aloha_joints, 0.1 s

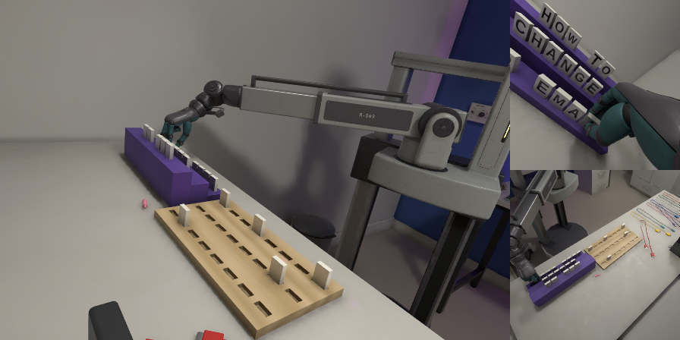R joints 68 86 224 41 -59 -63, 450 -687 872, 17 -6 -98, 93 -31 18, 9, tips 15 35 122, 23 59 122, 7 59 123, -8 28 65, -17 31 57. Torso joints 596. Base. Camera 1192 92 1200, -81 -49 -33, -56 81 17
[1.193, 1.505, 0.224, 0.713, -1.023, -1.106, 0.10, 0.015, 0.035, 0.122, 0.023, 0.059, 0.122, 0.007, 0.059, 0.123, -0.008, 0.028, 0.065, -0.017, 0.031, 0.057, 0.596, 0.000, 0.000, 0.000]

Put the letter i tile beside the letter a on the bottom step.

[1.194, 1.505, 0.224, 0.715, -1.023, -1.106, 0.17, 0.015, 0.031, 0.122, 0.023, 0.063, 0.122, 0.007, 0.063, 0.123, -0.008, 0.028, 0.063, -0.017, 0.031, 0.057, 0.596, 0.000, 0.000, 0.000]
